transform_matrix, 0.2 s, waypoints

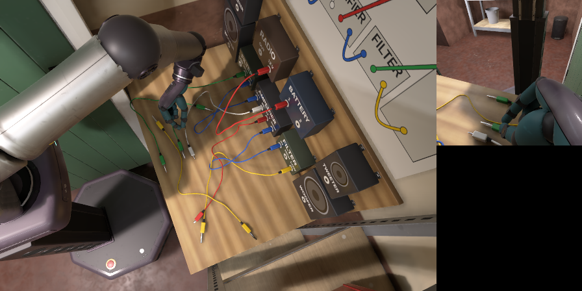R 446 96 94, 4 -64 -76, -100 -6 0, 0, tips 15 40 123, 17 53 124, 6 43 72, -10 41 64, -21 39 58. Base. Camera 404 -233 892, 15 27 -95, 92 -38 4
matrix: 0.043 -0.998 0.036 0.446 -0.762 -0.056 -0.645 0.096 0.646 0.001 -0.763 0.094; gripper: 0.000; thumb: 0.015 0.040 0.123; index: 0.017 0.053 0.124; middle: 0.006 0.043 0.072; ring: -0.010 0.041 0.064; little: -0.021 0.039 0.058
base: 0.000 0.000 0.000

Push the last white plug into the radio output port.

matrix: 0.043 -0.998 0.037 0.457 -0.765 -0.056 -0.642 0.096 0.643 -0.001 -0.766 0.078; thumb: 0.015 0.037 0.124; index: 0.017 0.056 0.125; middle: 0.006 0.043 0.074; ring: -0.010 0.041 0.066; little: -0.021 0.039 0.059
base: 0.000 0.000 0.001
